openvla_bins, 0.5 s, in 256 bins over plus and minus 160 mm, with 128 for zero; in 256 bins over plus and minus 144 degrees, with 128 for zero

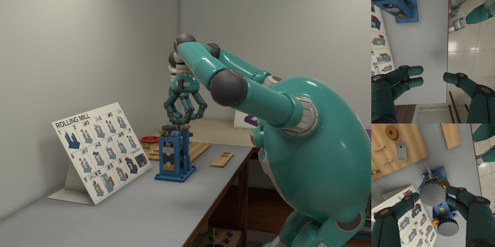R -27 -16 1730, 1 98 22, 79 13 -60, 52, tips 0 -36 145, 12 33 146, -12 33 146. L 1 -13 1416, 1 98 21, 90 8 -42, 34, tips 0 26 130, 12 -25 130, -12 -25 130. Base. Camera 1369, -1 -98 -22

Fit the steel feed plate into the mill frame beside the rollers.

125 98 142 130 110 125 157 128 119 128 128 139 128 128 137 128 128 128 128 128 128 128 70 128 128 128 128 128 128 128 128 128 128 128 128
